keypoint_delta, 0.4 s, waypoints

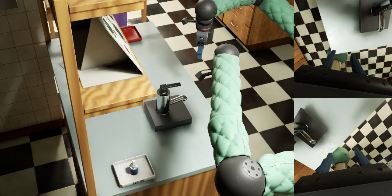R 246 953 1330, 0 100 0, 23 0 97, 66. L 275 949 1004, 0 100 -1, 8 1 100, 46. Base. Camera 1185, 1 68 73, 100 -1 0

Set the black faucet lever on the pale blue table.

R500499498500500500500500500 L500500498500499500500500500 B527406568
